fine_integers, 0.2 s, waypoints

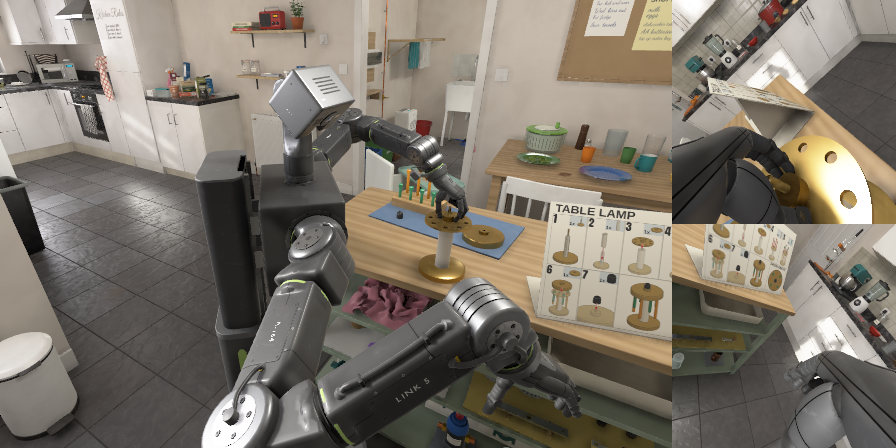R 313 -474 1024, 0 0 -100, 100 0 0, 81, tips 13 -10 103, 18 89 104, 3 90 105, -11 90 102, -24 88 86. L 479 124 1009, 1 -1 -100, -78 63 -1, 33, tips 14 -16 105, 20 -61 105, 6 -61 105, -9 -36 48, -18 -35 44. Base. Camera 10 -772 1476, 14 88 -45, 99 -16 -1
31349,-47396,102354,-22193,-22196,6,8060,1253,-1035,10329,1775,8899,10427,330,8962,10528,-1055,8990,10218,-2367,8784,8576,47855,12366,100885,13493,-28369,209,3287,1419,-1556,10468,2022,-6088,10524,557,-6117,10503,-854,-3590,4789,-1826,-3474,4357,0,0,0

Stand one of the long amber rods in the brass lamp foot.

31362,-47310,102392,-22203,-22201,7,8060,1252,-1034,10329,1776,8898,10428,330,8961,10529,-1056,8989,10218,-2367,8783,8577,47846,12372,100889,13388,-28431,131,3683,1319,-1466,10476,2022,-6327,10524,556,-6347,10507,-857,-3355,5143,-1812,-3279,4806,10,-11,-11
